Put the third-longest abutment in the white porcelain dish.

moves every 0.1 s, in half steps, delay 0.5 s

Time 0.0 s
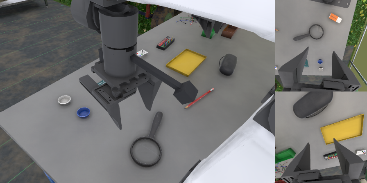C542 R587583442499600500427500432075 L503574312500600500427500431075

hold
L498502507500510500500
L495506519500524500493
L489514539500540500500
L483522560500552500494
L476528587501558502500
L469532609501560502493
L466534623500562500500
L465536630500562500493
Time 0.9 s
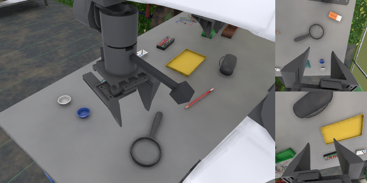C542 R587583442499600500427500432075 L502575315501600500419501442068

L465538630500562500500
L462542628500562500493
L462548628498562501500
L463556626498560501494
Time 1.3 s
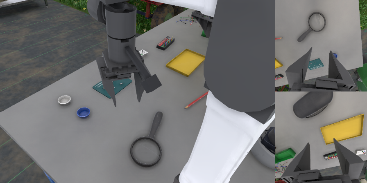C542 R587583442499600500427500432075 L497581334500600500403500476055

L469562613498562501500
L477564595498562501493
L485560566498562501500
L492554540497562499500
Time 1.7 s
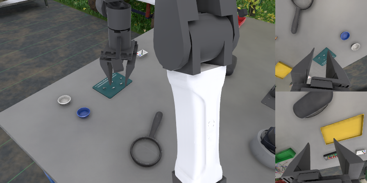C542 R587583442499600500427500432075 L490588358500600501401500515041

L495542519498556501500
L497530508498544501500
L497520503500528500500
L499510503
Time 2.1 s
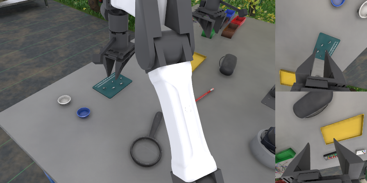C542 R587583442499600500427500432075 L485599376500600501414499552028

L499506503
hold
hold
hold
